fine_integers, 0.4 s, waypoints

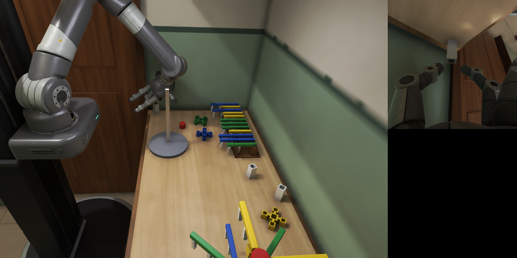R 365 370 95, -35 47 -81, -81 -59 0, 36, tips 0 -31 176, 30 123 159, 0 28 178, -30 123 159. Base. Camera 473 -698 675, 7 81 -58, 100 -6 4
36495,37049,9509,-24530,12425,8016,3642,0,-3127,17584,3034,12289,15868,0,2846,17789,-3034,12282,15873,0,0,0

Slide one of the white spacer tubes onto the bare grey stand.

36530,37048,6226,-24500,12357,7888,3683,0,-3161,17612,3034,12541,15621,0,2873,17797,-3034,12540,15623,0,0,1
